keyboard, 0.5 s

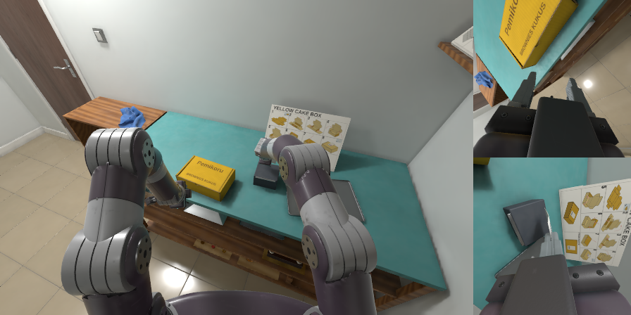R 144 628 661, 19 76 62, 22 -65 73, 0. L -218 674 482, -6 82 56, 8 57 -82, 60. Base. Camera 1632, 0 69 72, 100 0 0

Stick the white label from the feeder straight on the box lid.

R> d14 r11 s68 k1 e10 j1 x1
